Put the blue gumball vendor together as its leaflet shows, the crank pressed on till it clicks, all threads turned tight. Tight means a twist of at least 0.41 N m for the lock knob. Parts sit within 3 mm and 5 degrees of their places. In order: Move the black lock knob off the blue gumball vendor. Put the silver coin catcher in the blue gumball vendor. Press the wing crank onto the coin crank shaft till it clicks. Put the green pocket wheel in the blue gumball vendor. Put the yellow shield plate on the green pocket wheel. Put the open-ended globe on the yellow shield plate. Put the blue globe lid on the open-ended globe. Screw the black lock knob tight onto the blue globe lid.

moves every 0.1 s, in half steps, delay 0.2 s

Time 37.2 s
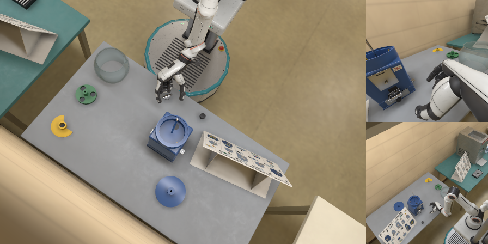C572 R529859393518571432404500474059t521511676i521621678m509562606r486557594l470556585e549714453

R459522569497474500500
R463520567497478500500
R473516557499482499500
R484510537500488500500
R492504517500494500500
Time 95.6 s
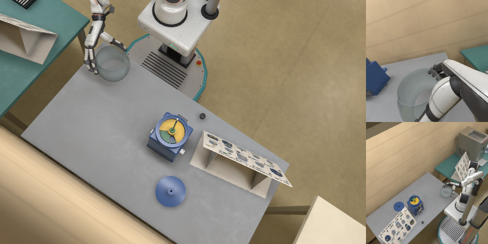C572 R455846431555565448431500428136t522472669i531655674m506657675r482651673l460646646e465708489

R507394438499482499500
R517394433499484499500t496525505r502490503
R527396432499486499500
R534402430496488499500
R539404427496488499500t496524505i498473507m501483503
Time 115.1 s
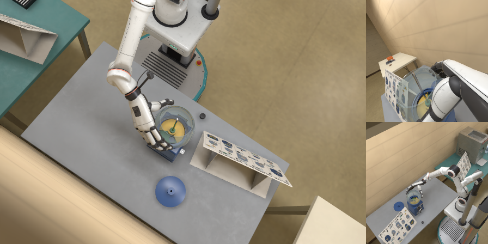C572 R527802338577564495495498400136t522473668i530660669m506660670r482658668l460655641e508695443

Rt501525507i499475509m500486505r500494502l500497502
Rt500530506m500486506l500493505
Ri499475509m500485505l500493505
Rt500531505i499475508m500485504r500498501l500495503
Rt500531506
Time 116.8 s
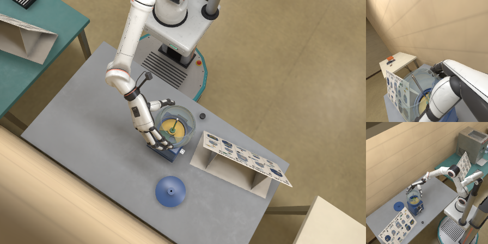C572 R527800338580560499495506400136t522478671i530659672m506659673r482654669l461644648e507695443

R500496503501500499500
hold
hold
R497496500503500503500
R496496499506500506500
R501494499506500508500
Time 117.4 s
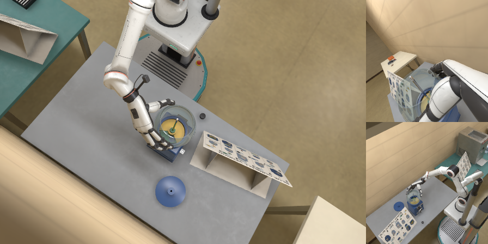C572 R527800338581558502495510401136t522478671i530659672m506659673r482654669l461644648e507696442

R506496500506500511500t498529505i499475507m501484503r501495502
R504500501503500508500
R501504501500500506500
R504504501499500501500i499476507r501493502
R507502501499500499500
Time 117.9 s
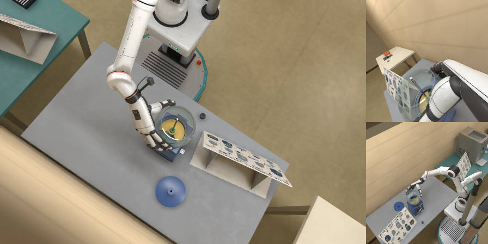C572 R527800337577564504494514401136t521477671i531659672m506658674r482654670l461644648e509695443

R507504501497500494500
R501506501497500492500
R496510504496500490500
R493512507494500489500
R492514509496500490500
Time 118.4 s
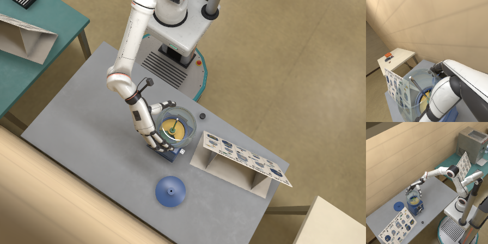C572 R528802337581559503495511401136t521477671i531658672m506658674r483654670l461644648e507696441

R493512507498502493500
hold
Rt499530504i497478506m499486502r499493502
hold
hold
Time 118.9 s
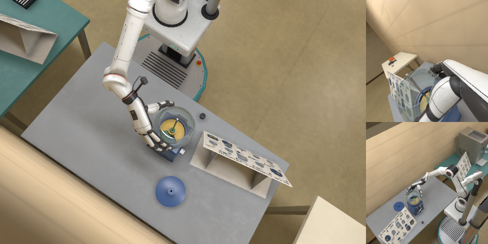C572 R527803338583556501495509400136t522477671i532658672m507658674r483654670l461644648e505698439

Rt501517504i499489504m500493502r500496501l500502499
R500502503t499500500i501500500m501500500r501500500l500501500
Rt499499499i500501499m500501499r501501499
Rt499498499i500501499m500501499r500502499l500501500
Rt499498498i499501499m500501498r500502499l500502499
Rt499498498i500502499m500502498r500503498l500502499
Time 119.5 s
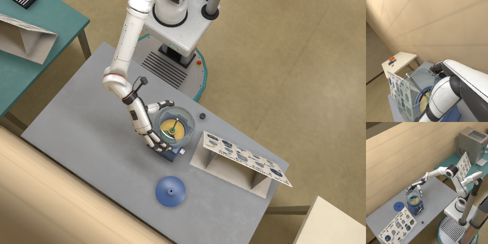C572 R527803338583556501495509401136t523475670i532661671m507660673r484655669l461645647e505698439

R499498501t499493494i499509493m499507494r499510493l500510494
Rt499487493i498511490m499511491r499512491l500517487
Rt500485491i498512488m499511490r499515488l499521483
Rt500490492m499509492r500509492
Ri500503497r500507494l498509492
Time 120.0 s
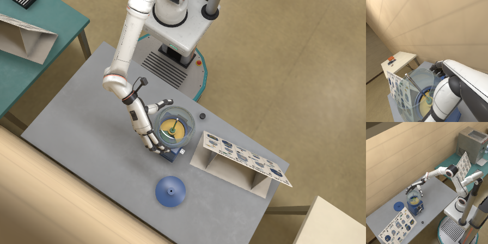C572 R527803338583556501495510401136t521461662i530672661m506671663r483669659l461660637e505698439

Rm500502498l498506494
R483486503
R460470504l499503497
R442458503
R436454500
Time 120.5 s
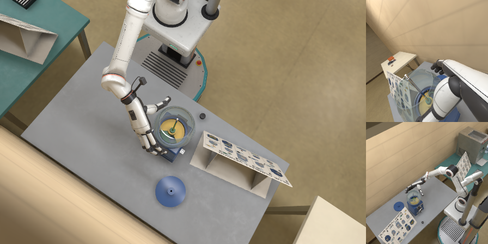C572 R523801338583556501495510401136t521457657i530675658m506676658r482676653l458671626e504698440

R434454500499498501500
R434454500
R429470502500500508500
R424496505499500518500
R424530513498502523500
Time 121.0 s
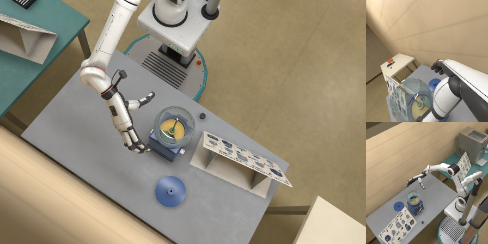C572 R504790337581559501495509401136t521457657i530675658m506676658r483676653l458672626e499698443

R434562523499502524500
R441576532501502523500
R443574539499502521500
R449556539499502518500
R458534535499502516500
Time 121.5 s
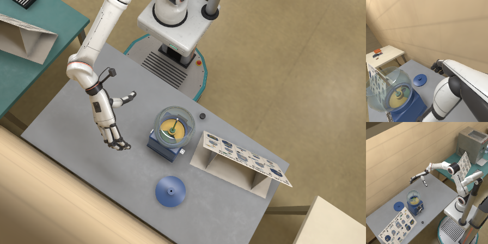C572 R484807344566575499491507401136t521457657i530675658m506676658r483676653l458672626e494700443

R475516523500500511500
R492506512
R502500504
hold
hold
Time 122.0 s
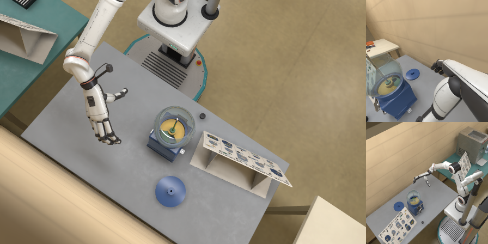C572 R479811348562579499490506401136t522457657i530675658m506676658r483676653l458672626e493700445

hold
hold
R501498501
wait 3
B497506500
B490517500
R506498500 B483530501
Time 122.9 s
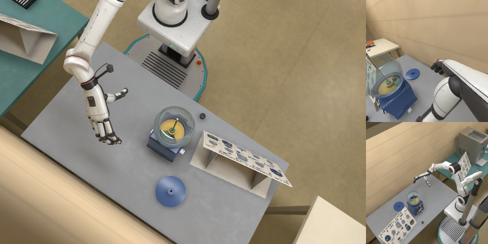C572 R479811348562579499490506401136t521457657i530675658m506676658r483676653l458672626e494699445

B478538501
B479538501
B484529500
B492514500
B503504500
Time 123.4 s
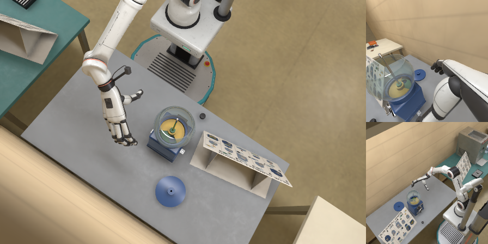C572 R501811347561579499490506401136t522457657i530675658m506676658r483676653l458672626e514699443

B517504500
B530510500
B541516501
B550519501
B554520501
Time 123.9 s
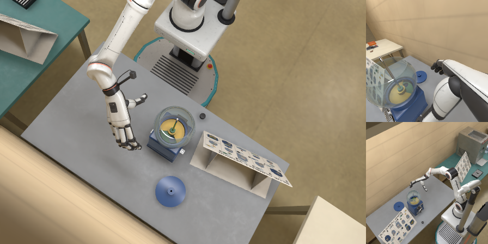C572 R498811335562579498490506401136t522457657i530675658m506676658r483676653l458672626e512699432

B557521501
B556521501
B552519500
B542516500
B531512500
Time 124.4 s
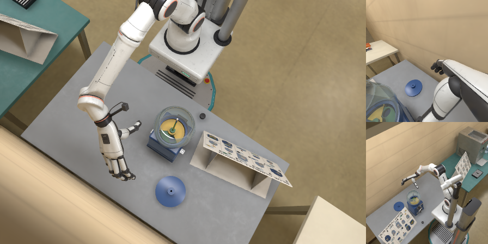C572 R492811303562579499491507401136t521457657i530675658m506676658r483676653l458672626e506700401

B519507500
B507503500
hold
hold
hold
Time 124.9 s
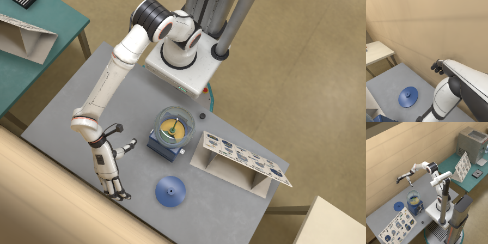C572 R491811294562579499491506401136t522457657i530675658m506676658r483676653l458672626e504699391

hold
Rt500501501i499498502m500496502
Rt500507507i496492508m499472506r499482507l500496504
Rt501515513i493488512m500414490r499427505l503459524
Rt499522515i493477515m502401461r502391468l509406512
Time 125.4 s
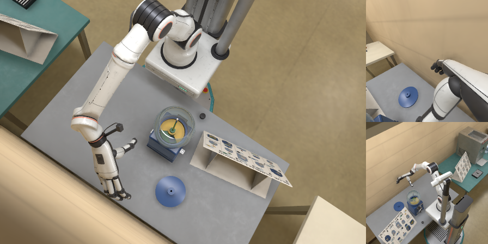C572 R490811294562579499491506401136t521459659i529672661m506666661r482672655l458671627e504700391

Rt503518510m504427443r504410436l511394465
Rt502512505i498486506r503458446l508432437
Rt500505502r501492476l503481450
Rm500498495r501499496l500500481
Rr501500497l500501496
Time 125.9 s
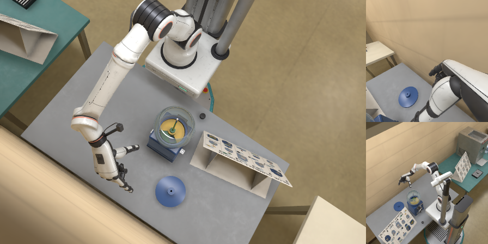C572 R490811294562579499490506401101t523484675i521649676m509563608r485557601l469555590e504699391

Rr501500497l501500498
Rr500500497
Rr500500497
Rr500500497
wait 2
Rr500500499
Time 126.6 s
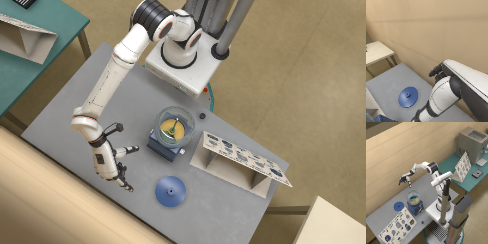C572 R490811294562579499491506401099t522484675i521648676m508562606r486557594l470555585e504700391

Rt500504501i500497501
R510514496499496499500t500510502i500488502
R524538481499492496500t500515501i500483501
R538566467498488493500t500513500i500486500
R546582458497484492500t500510500i500489500
R553592454497482492500t500510500i500488500
R554594452497484492500t500513500i500487500
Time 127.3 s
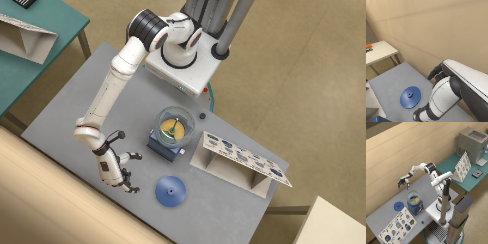C572 R498824288565576505500506400072t522502677i522628678m508562606r486557594l470555585e499709380

R554594452496484490500i500488500
R554596452496484490500t500510500i500495500
R552594452496484490500t500502500i500499500
R550590454494486492500t500509499i501489499m500500498r500500498l500500499
R543578461496488493500t500501500i500497500m501500500r499500500l500501500
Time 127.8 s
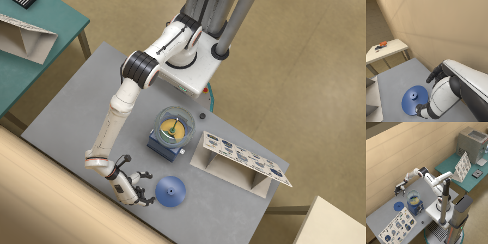C572 R513850275570570516519503402049t522517677i522614678m508562606r486557594l470555585e496736361

R536560468497492494500t499504500l500500501
R521534481496496496500m500500501r500500501l500500501
R508514494
hold
hold
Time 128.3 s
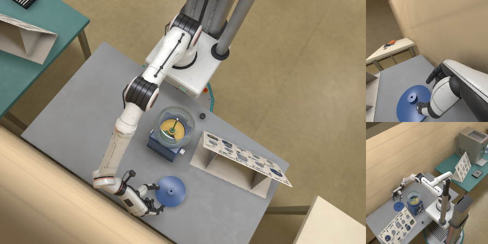C572 R521864268572566521528500404043t521522677i522611678m509562605r486557594l469555585e497755353

hold
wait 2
R499496501
hold
hold
R503500506t501502500
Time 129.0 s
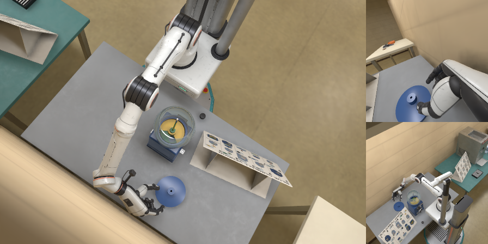C572 R520863268572567520527500404043t521522677i522611678m509562605r486557594l469555585e497754353

R522508518t501507500i500495500
R540516533t500506500
R547522537t500505500i500495500
R543522530t500505500i500495500
R536522521500500503500
R527520512t500504500i500496500
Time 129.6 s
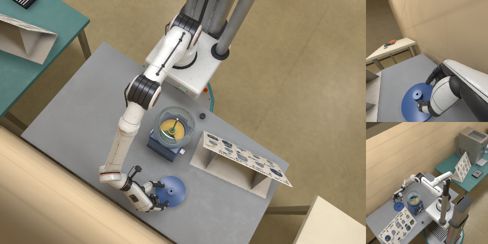C572 R530868274572567520527500404033t522529677i522605678m509562605r486557594l469555585e500750353

R517512508500500500500t500504500i500496500
Rt500504500i500496500
Rt500504500i499496500
Rt500504500i499496500
Rt500504500i500495500
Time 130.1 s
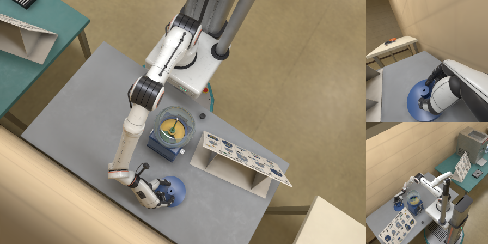C572 R534871276571567520527500404025t521535677i522600678m509562605r486557594l469555585e502750352

Rt500504500i500495500
Rt500504500i500495500
Rt500505500i500495500
Rt500501500i500498500
Rt501512497i502488497m500500498r500501498l501500498
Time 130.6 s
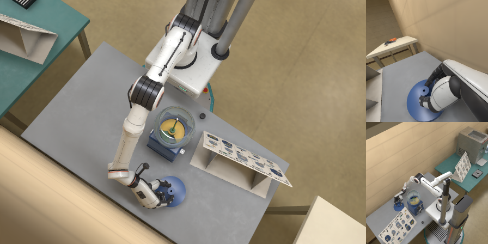C572 R533871276571567520527500404016t522540677i522594679m509562605r486557594l469555585e502750352

Rt502523492i504476492m500499495r500500496l501501496
Rt503532489i505468488r500500496
Rm500500495r500500496l501501496
Ri504469489m500500495r500500496l501501497
R499492501t503531489r500500496l501501497
R499468501m500500496r500501496l500501497
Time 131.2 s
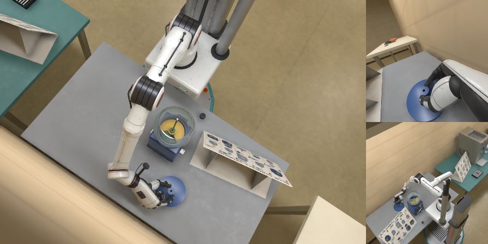C572 R534871276571567520527500404013t522542676i523592678m509561598r486557588l470557579e502750352

R499440501m500500496r500501496l500501497
R494418500500504500500
R489406500500506500500m500501496r499501496l500501497
R482390502500508500500
R476380502501510499500
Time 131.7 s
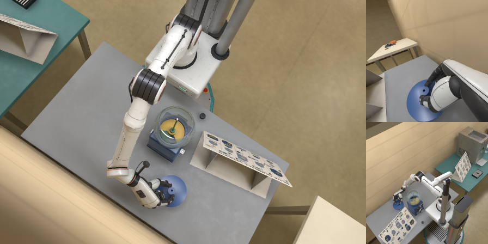C572 R532853276572568516523500403013t522542676i522592678m509562591r486558582l469559574e503737356

R472372500501510499500m500502498r500502498l500500498
R470376502501510499500
R468376502501510499500
R465374502501508499500
R463378501501508499500
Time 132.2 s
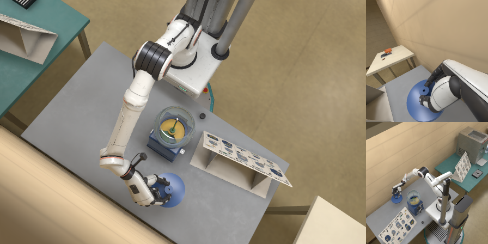C572 R524819275573568508511500401014t522542676i522592678m509564589r486560580l469559572e506714370

R460378501500510500500
R460378501500510500500
R458378501501510499500
R458384501501508499500
R460388501500508500500
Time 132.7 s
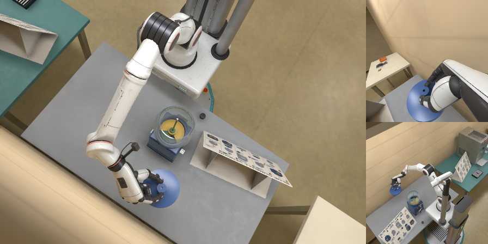C572 R513787274574568501501501400014t522542676i522592678m509564589r486560580l469559572e510701384

R466408501500508500500
R475432500500506500500
R486464500
hold
hold
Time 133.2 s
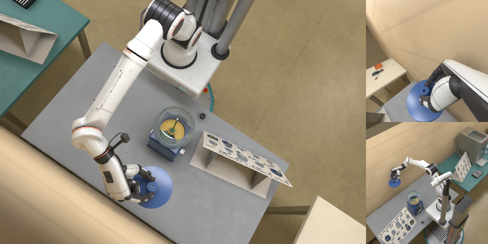C572 R506769274573568497495501400014t522542676i522592678m509564589r486560580l469559572e512696391

hold
R500498503499500499500
hold
B497498500
B487494500
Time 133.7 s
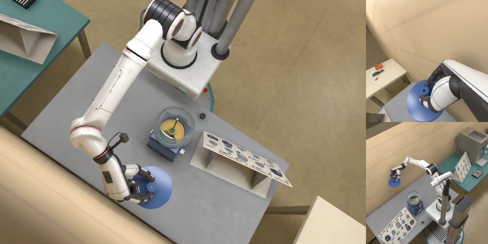C572 R506769274574568497495500400014t522542676i522592678m509564589r486560580l469559572e511696391

B473487500
B460481500
R499494510 B452477500
B449476500
B451476500
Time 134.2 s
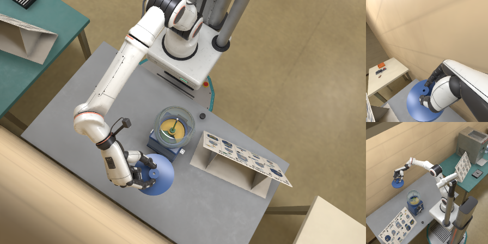C572 R509769295574568497496500400014t522542676i522592678m509564589r486560580l469559572e514696409

B455478500
B463482500
B476488500
B490495500
hold
